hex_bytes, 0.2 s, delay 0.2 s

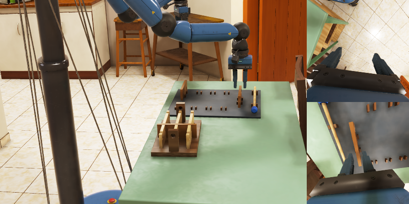R 324 629 1889, 0 100 0, -98 0 21, 28. L 118 498 2441, 0 100 0, -25 0 97, 94. Base. Camera 705, -2 34 94, 100 6 0

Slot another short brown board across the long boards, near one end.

7F680787E800800800B3C800800800800800800000800800800
